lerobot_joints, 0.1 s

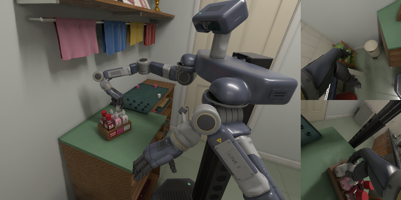R joints 32 89 -103 44 115 -114 -152, 498 -294 167, 0 0 -100, -97 24 0, 24, tips 15 25 124, 24 63 126, 6 65 125, -10 40 61, -21 40 55. L joints 101 61 -56 144 77 -101 27, 293 294 264, 0 0 -100, -100 0 0, 96, tips 15 12 123, 21 -106 124, 4 -106 125, -13 -107 122, -28 -104 102. Torso joints 585. Base. Camera 343 619 678, -6 -89 -45, -100 5 4
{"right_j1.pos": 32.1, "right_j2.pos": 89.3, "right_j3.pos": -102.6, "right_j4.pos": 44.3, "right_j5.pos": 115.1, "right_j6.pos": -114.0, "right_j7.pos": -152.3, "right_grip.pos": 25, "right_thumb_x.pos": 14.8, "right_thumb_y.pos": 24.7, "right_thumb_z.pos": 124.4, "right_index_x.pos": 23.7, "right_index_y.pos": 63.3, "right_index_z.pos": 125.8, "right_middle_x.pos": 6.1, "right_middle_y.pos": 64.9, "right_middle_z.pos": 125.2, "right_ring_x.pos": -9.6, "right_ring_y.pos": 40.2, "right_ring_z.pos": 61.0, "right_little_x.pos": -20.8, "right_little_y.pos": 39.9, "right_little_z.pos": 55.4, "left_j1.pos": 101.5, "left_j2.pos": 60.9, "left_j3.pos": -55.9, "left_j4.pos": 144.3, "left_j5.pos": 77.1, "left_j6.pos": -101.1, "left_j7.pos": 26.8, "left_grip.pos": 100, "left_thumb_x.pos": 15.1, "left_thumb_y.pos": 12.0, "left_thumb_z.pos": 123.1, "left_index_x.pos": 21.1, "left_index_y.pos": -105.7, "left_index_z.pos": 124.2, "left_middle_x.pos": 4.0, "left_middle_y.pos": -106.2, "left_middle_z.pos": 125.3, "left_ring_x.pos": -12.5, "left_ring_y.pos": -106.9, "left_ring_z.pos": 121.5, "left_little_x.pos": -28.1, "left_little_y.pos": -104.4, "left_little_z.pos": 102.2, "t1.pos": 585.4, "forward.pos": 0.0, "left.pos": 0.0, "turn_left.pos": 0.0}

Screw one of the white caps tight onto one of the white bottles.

{"right_j1.pos": 38.9, "right_j2.pos": 88.4, "right_j3.pos": -99.6, "right_j4.pos": 46.6, "right_j5.pos": 122.8, "right_j6.pos": -107.2, "right_j7.pos": -130.9, "right_grip.pos": 10, "right_thumb_x.pos": 16.8, "right_thumb_y.pos": 44.6, "right_thumb_z.pos": 118.4, "right_index_x.pos": 21.7, "right_index_y.pos": 52.3, "right_index_z.pos": 121.8, "right_middle_x.pos": 6.1, "right_middle_y.pos": 54.9, "right_middle_z.pos": 121.2, "right_ring_x.pos": -9.7, "right_ring_y.pos": 40.3, "right_ring_z.pos": 58.8, "right_little_x.pos": -20.8, "right_little_y.pos": 39.9, "right_little_z.pos": 53.4, "left_j1.pos": 101.1, "left_j2.pos": 61.4, "left_j3.pos": -55.3, "left_j4.pos": 144.2, "left_j5.pos": 77.7, "left_j6.pos": -101.2, "left_j7.pos": 27.2, "left_grip.pos": 100, "left_thumb_x.pos": 15.1, "left_thumb_y.pos": 12.0, "left_thumb_z.pos": 123.1, "left_index_x.pos": 21.1, "left_index_y.pos": -105.7, "left_index_z.pos": 124.2, "left_middle_x.pos": 4.0, "left_middle_y.pos": -106.2, "left_middle_z.pos": 125.3, "left_ring_x.pos": -12.5, "left_ring_y.pos": -106.9, "left_ring_z.pos": 121.5, "left_little_x.pos": -28.1, "left_little_y.pos": -104.4, "left_little_z.pos": 102.2, "t1.pos": 583.5, "forward.pos": 0.0, "left.pos": 0.0, "turn_left.pos": 0.0}
